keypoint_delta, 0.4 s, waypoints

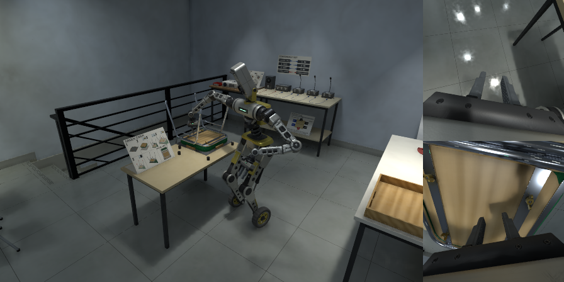R -160 973 2457, 21 98 4, -94 19 27, 37. L 226 1000 1642, -47 85 -23, -44 0 90, 34. Base. Camera 1720, 0 40 92, 100 0 0

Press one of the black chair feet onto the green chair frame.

R557504474543470551541498494 L500500500 B500500500
